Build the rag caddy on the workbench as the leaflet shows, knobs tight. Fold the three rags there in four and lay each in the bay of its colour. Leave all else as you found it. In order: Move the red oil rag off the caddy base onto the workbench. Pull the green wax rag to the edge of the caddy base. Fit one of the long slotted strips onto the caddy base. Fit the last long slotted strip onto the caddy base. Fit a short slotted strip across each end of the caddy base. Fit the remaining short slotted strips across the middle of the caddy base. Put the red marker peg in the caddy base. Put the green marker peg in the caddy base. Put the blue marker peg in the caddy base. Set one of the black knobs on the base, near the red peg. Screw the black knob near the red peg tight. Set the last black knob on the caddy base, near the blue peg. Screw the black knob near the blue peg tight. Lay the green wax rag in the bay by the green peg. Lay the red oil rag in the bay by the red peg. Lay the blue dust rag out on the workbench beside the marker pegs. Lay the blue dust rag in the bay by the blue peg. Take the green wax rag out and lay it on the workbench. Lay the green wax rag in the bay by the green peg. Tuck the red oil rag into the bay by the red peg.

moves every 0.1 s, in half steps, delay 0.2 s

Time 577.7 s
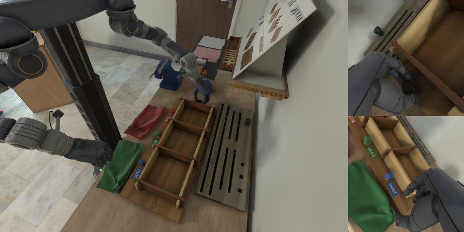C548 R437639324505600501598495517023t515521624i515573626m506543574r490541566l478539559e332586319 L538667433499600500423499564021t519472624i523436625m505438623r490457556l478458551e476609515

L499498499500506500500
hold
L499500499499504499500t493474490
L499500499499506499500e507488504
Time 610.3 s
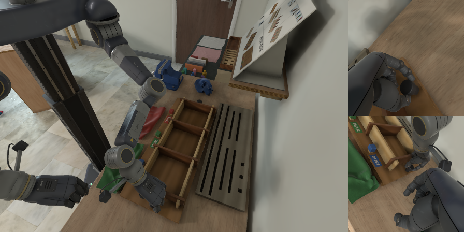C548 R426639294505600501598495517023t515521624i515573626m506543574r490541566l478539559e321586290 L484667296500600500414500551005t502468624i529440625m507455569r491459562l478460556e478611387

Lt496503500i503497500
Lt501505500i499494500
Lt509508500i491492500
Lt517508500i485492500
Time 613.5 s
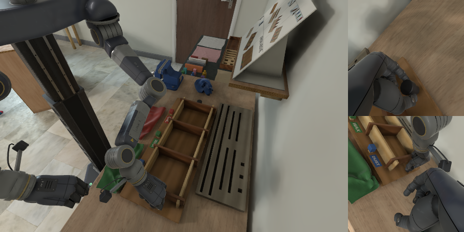C548 R426639294505600501598495517023t515521624i515573626m506543574r490541566l478539559e321586290 L484667296500600500414500551013t516473624i516434625m507455569r491459562l478460556e478612387

Lt496484497i505514496
Lt497483497i504515496
Lt498482497i502516496
Lt499482497i500516496
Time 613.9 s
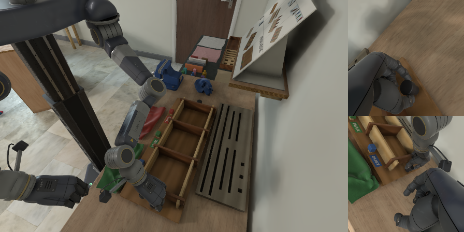C548 R426639294505600501598495517023t515521624i515573626m506543574r490541566l478539559e321586290 L484667296500600500414500551011t509472625i523435625m507455569r491459562l478460556e478611387

Li498515496
Lt496498500i503501500
Lt495502500i504498500
Lt497503500i503496500
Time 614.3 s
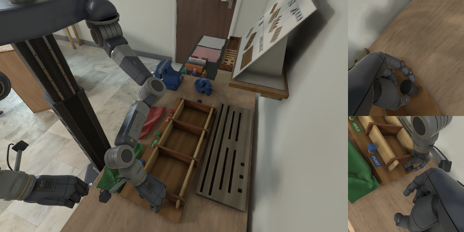C548 R426639294505600501598495517023t515521624i515573626m506543574r490541566l478539559e321586290 L484667296500600500414500551004t501467624i530441625m507455569r491459562l478460556e478611387

Lt503506500i498493500
Lt511508500i489491500
Lt517508500i484493500
Lt515504500i486497500
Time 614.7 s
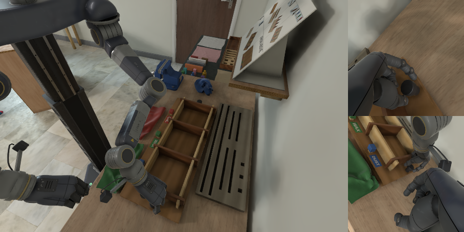C548 R426639294505600501598495517023t515521624i515573626m506543574r490541566l478539559e321586290 L484667296500600500414500551012t500472624i531434625m507455569r491459562l478460556e478612387

Lt509498499i493503499
Lt503490498i499511498
Lt501485497i502515497
Lt497487497i502514497
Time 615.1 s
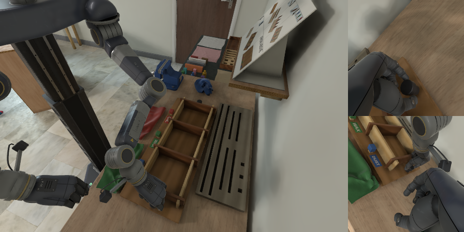C548 R426639294505600501598495517023t515521624i515573626m506543574r490541566l478539559e321586290 L484667296500600500414500551016t517475624i515431625m507455569r491459562l478460556e478612387

Lt497487497
Lt496487497i503513496
Lt496486497i505514496
Lt495485497i505514496
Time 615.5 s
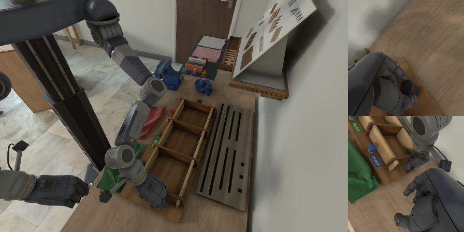C548 R426639294505600501598495517023t515521624i515573626m506543574r490541566l478539559e321586290 L484667296500600500414500551013t515473624i516434625m507455569r491459562l478460556e478611387

Lt496483497i504515496
Lt498483497i503515496
Lt500482498i502516496
Lt501483498
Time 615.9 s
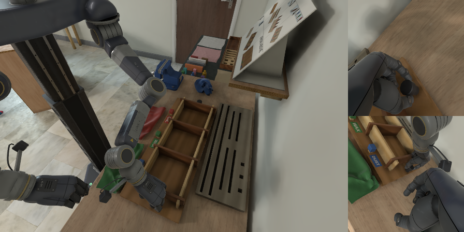C548 R426639294505600501598495517023t515521624i515573626m506543574r490541566l478539559e321586290 L484667296500600500414500551011t508472624i523435625m507455569r491459562l478460556e478611387

Lt496497500i503502500
Lt496501500i504499500
Lt496502500i504497500
Lt500504500i500495500
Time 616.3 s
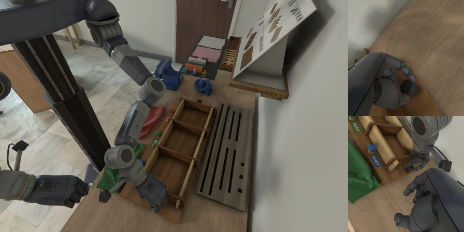C548 R426639294505600501598495517023t515521624i515573626m506543574r490541566l478539559e321586290 L484667296500600500414500551005t500468625i531440625m507455569r491459562l478460556e478611387

Lt508507500i493492500
Lt515509500i485492500
Lt517507500i484495500
Lt511501499i490500499
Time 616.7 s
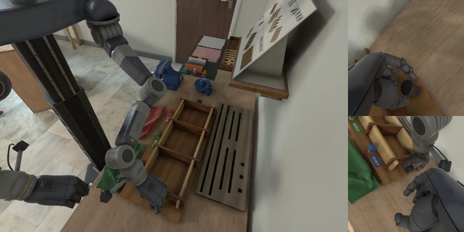C548 R426639294505600501598495517023t515521624i515573626m506543574r490541566l478539559e321586290 L484667296500600500414500551014t503473625i528432625m507455569r491459562l478460556e478612387

Lt505492499i497508499
Lt501486497i501514498
Lt501485497i502514497
Lt497487497i502513497
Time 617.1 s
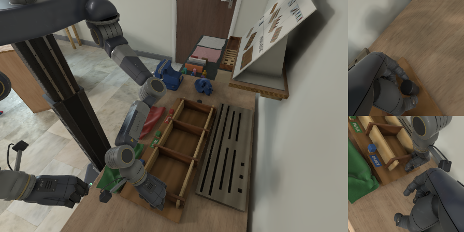C548 R426639294505600501598495517023t515521624i515573626m506543574r490541566l478539559e321586290 L484667296500600500414500551015t517474624i515433625m507455569r491459562l478460556e478612387

Li503513497
Lt496486497i504513496
Lt495485497i504514496
Lt495484497i504515496
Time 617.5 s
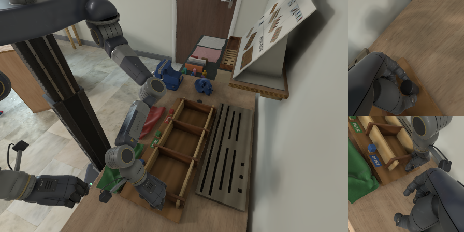C548 R426639294505600501598495517023t515521624i515573626m506543574r490541566l478539559e321586290 L484667296500600500414500551013t515473624i516434625m507455569r491459562l478460556e478612387

Lt497483497i504515496
Lt499482497i503516496
Lt500482498i500515496
Li497514496
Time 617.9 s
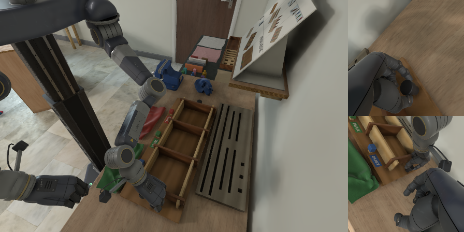C548 R426639294505600501598495517023t515521624i515573626m506543574r490541566l478539559e321586290 L484667296500600500414500551009t506470624i526437625m507455569r491459562l478460556e478611387

Lt496499500i504500500
Lt495502500i505498500
Lt497503500i503496500
L500500503t504506500i496493500
